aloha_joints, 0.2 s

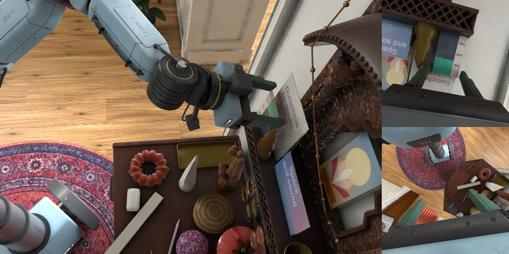R joints 160 -4 -115 61 -17 106 -121, 288 47 522, 0 0 -100, 0 100 0, 110. L joints -26 135 25 84 62 -56 82, 590 544 450, 69 64 -34, -68 73 -1, 72. Torso joints 496. Camera 636 152 987, -22 41 -88, 78 62 10
[-0.461, 2.363, 0.432, 1.465, 1.080, -0.980, 1.430, 0.66, 2.798, -0.074, -2.002, 1.061, -0.292, 1.853, -2.105, 1.00, 0.496]

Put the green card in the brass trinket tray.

[-0.462, 2.366, 0.430, 1.463, 1.079, -0.981, 1.426, 0.63, 2.798, -0.074, -2.002, 1.060, -0.292, 1.854, -2.105, 1.00, 0.496]
